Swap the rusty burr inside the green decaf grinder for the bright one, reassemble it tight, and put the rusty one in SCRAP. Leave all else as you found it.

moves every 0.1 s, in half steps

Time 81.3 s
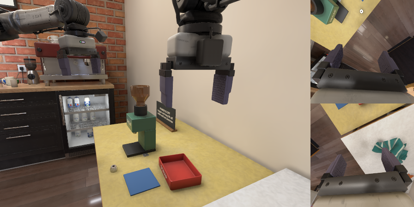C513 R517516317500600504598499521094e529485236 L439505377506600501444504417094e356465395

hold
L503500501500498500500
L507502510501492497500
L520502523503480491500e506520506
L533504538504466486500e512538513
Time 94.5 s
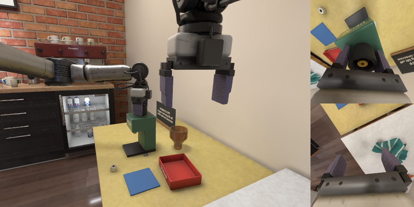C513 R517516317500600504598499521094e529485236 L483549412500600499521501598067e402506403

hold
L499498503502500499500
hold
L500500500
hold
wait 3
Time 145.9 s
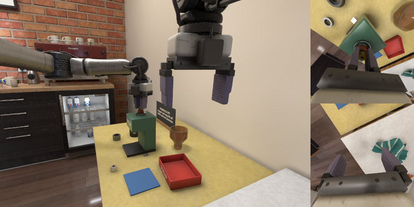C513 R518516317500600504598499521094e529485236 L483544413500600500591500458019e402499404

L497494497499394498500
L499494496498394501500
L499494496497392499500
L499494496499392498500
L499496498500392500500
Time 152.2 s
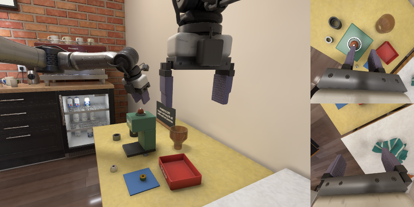C513 R517516317500600504598499521094e529485236 L486534409529589536578500438035e392494405

L495526545508510493500
L498546520
L499554504
L500548500
L500536500500500500500
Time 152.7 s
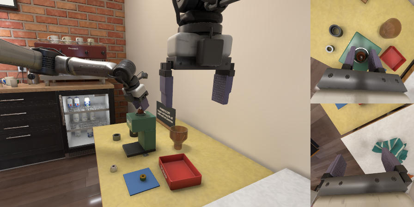C513 R517516317500600504598499521094e529485236 L485544415533587538575500434035e389496405

L500518500
hold
hold
L502498499500500500465
hold
L500500500
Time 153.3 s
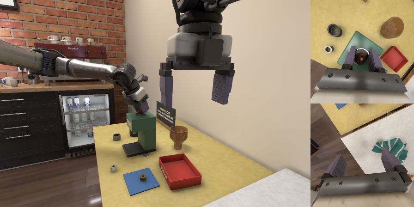C513 R517516317500600504598499521094e529485236 L485547415533586538575500434035e389497405

hold
hold
hold
hold
hold
L500484500
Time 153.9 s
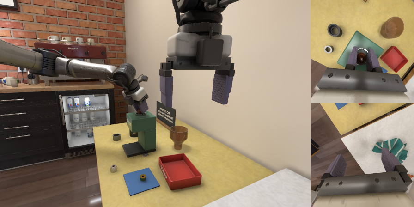C513 R517516317500600504598499521094e529485236 L485546415533587538575500434026e389497405

L499464498
L500450500
L503446497500502500500
L514452485500506500500
L528468468500510500500
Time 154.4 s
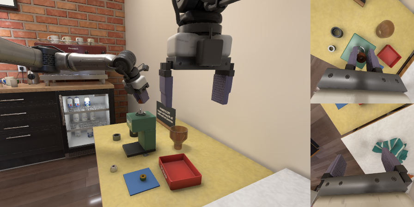C513 R517516317500600504598499521094e529485236 L487534412534587537573500432026e389494405

L548490445500516500500
L559514429500522500500e556514499
L563536426500524500500e560520496
L560550431500526500500e556528493
L553566437500526500500e551534490
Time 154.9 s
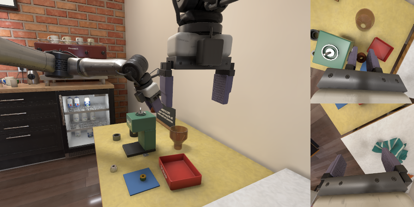C513 R517516317500600504598499521094e529485236 L502542394541587529557500418026e404499404

L548574441499524498500
L545576444499524498500
L547576443500524500500
L547576443500524500500
L547576443500524500500
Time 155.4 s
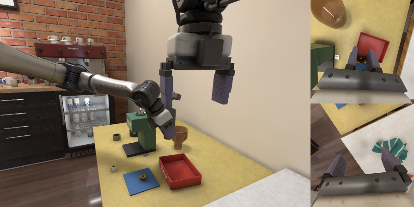C513 R517516317500600504598499521094e529485236 L515563379547586519537500407026e417510399

L544574446500524500500
L543572449500524500500
L534556460500516500500e537524478
L523538472500508500500
L510516486
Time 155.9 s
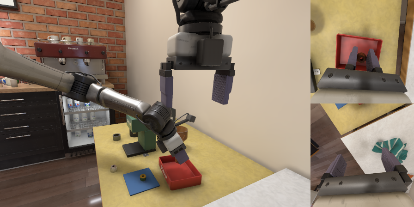C513 R517516317500600504598499521094e529485236 L524578368549587512523500403026e428519393

hold
hold
L501498502
hold
hold
hold
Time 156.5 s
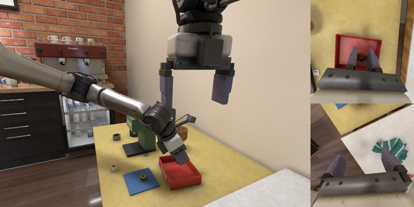C513 R517516317500600504598499521094e529485236 L524578368549587512523500403026e428519392

L500518500
L500536500
L500546500
L500546500
L500538500
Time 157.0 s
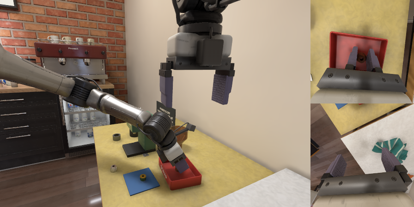C513 R517516317500600504598499521094e529485236 L524587368549587512523500403026e429523390

L498528501500500500511
L500514500
hold
hold
hold
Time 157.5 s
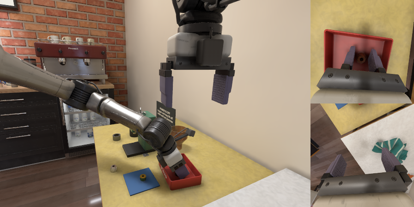C513 R517516317500600504598499521094e529485236 L524590368549587512523500403037e429525389

hold
L500480500
L498458501
L496440501
L488438502500498500500e488466521
L464456505498496501500
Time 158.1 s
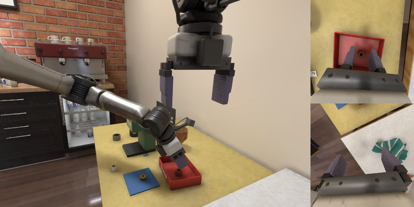C513 R517516317500600504598499521094e529485236 L523579368549587512523500403037e427520392

L437480505499494503500
L410500507499494504500
L398508509499492504500
L394512510499492503500
L394512510499492503500
